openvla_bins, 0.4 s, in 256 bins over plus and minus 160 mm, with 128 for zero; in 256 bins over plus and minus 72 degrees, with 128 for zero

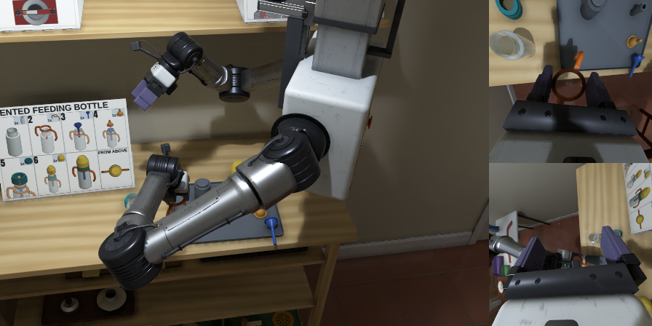R -275 -171 1391, -69 73 7, -25 -32 91, 94. L -197 86 1488, 5 40 92, 100 0 -5, 56. Base. Camera 1253, 5 -75 -66

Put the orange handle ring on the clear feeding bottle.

128 128 128 128 128 128 255 112 111 120 116 90 96 128 128 128 128
